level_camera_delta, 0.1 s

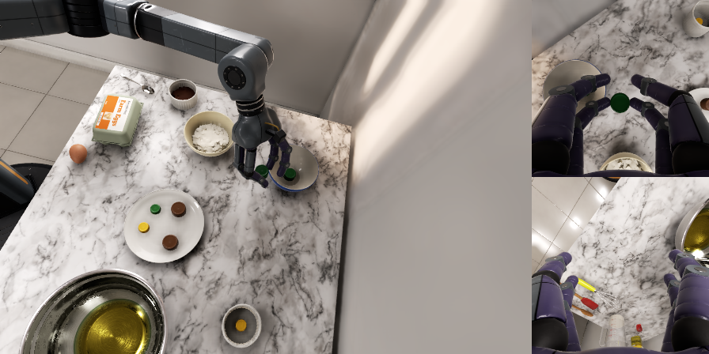R -462 563 -211, 0 100 0, 84 0 55, 151, tips 22 -87 176, 22 87 176, -22 87 176, -22 -87 176. L 99 670 348, 31 87 -39, -77 -1 -63, 32, tips 22 25 176, 22 -25 176, -22 -26 175, -22 26 176. Camera 807, 13 89 44, 99 -14 0

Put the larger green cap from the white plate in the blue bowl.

R500500500 L556506529501475499501t500500500i500500499m500504499r500496500
